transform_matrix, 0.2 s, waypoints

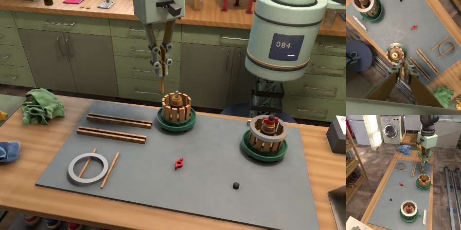R 591 -456 239, -1 2 -100, 61 -79 -2, 6. Camera 1368 -293 687, -77 -12 -62, -17 99 1
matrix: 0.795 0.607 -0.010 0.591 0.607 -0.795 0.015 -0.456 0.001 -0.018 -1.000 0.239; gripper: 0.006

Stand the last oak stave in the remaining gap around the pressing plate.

matrix: 0.884 0.467 -0.018 0.581 0.468 -0.883 0.033 -0.412 0.000 -0.038 -0.999 0.252; gripper: 0.000
